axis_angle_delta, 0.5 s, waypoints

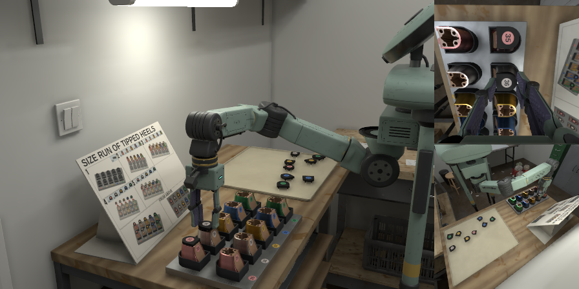R 579 453 950, 0 1 -100, 100 1 0, 39. Base. Camera 82 1337 1451, 44 -85 -29, -89 -46 -2

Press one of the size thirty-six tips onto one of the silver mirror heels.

position: 0.0 0.0 -1.4; rotation: -0.81 0.59 0.01 1.0; gripper: 2.8
base: 0.0 0.0 0.0
